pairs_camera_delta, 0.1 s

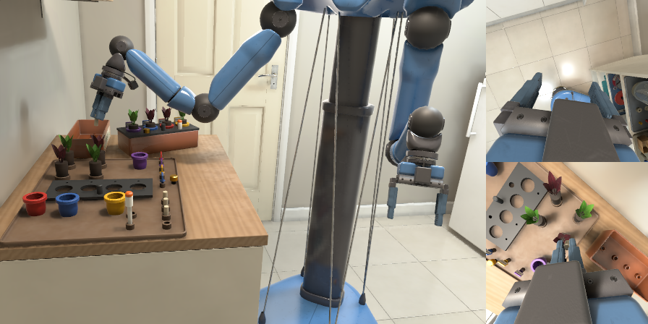R -456 -147 1315, -34 94 2, -84 -31 44, 11. L 397 128 969, -14 99 -4, -97 -13 22, 94. Base. Camera 495, 5 -94 -33

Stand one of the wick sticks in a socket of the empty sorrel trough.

R: position x=-29 y=-11 z=+42 rotation rx=+1.2 ry=+0.4 rz=-3.4 grip=-2 | L: position x=+0 y=+0 z=+0 | base forward=+0 left=+0 turn_left=+0.0
